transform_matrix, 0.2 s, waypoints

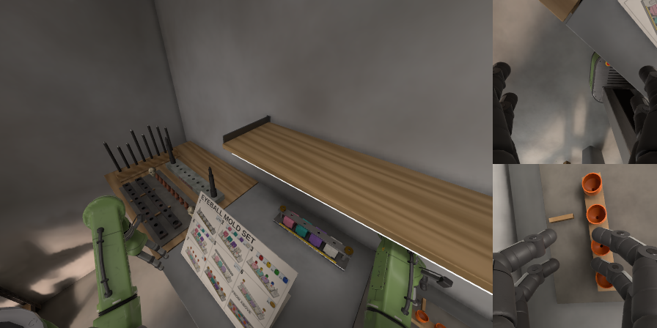R 362 -504 97, -22 -47 -85, -68 70 -22, 35, tips 18 -26 146, 18 25 147, -18 26 146, -18 -26 147. L 370 379 137, 0 0 -100, 0 -100 0, 126, tips 18 74 147, 18 -74 147, -18 -74 147, -18 74 147. Base. Camera 119 6 743, 80 6 -59, 7 -100 0
right matrix: -0.700 -0.681 -0.215 0.362 -0.536 0.700 -0.473 -0.504 0.473 -0.216 -0.854 0.097; gripper: 0.035; thumb: 0.018 -0.026 0.146; index: 0.018 0.025 0.147; middle: -0.018 0.026 0.146; ring: -0.018 -0.026 0.147
left matrix: 1.000 0.000 0.000 0.370 0.000 -1.000 -0.001 0.379 0.000 0.001 -1.000 0.137; gripper: 0.126; thumb: 0.018 0.074 0.147; index: 0.018 -0.074 0.147; middle: -0.018 -0.074 0.147; ring: -0.018 0.074 0.147
base: 0.000 0.000 0.000

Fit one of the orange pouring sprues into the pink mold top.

right matrix: -0.586 -0.765 -0.266 0.326 -0.602 0.632 -0.488 -0.540 0.542 -0.126 -0.831 0.093; index: 0.018 0.026 0.146; ring: -0.018 -0.026 0.146
left matrix: 1.000 0.000 -0.001 0.369 0.000 -1.000 0.000 0.380 -0.001 0.000 -1.000 0.137
